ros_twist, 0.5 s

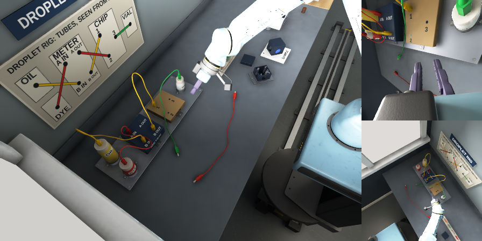R 604 203 948, 27 57 -77, 27 -82 -51, 22. Camera 351 620 1545, 32 -41 -85, -84 -54 -6

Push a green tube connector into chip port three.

twist: {linear: {x: -0.049, y: 0.111, z: -0.025}, angular: {x: 0.18, y: 0.95, z: -0.41}}
gripper: {position: 0.022}
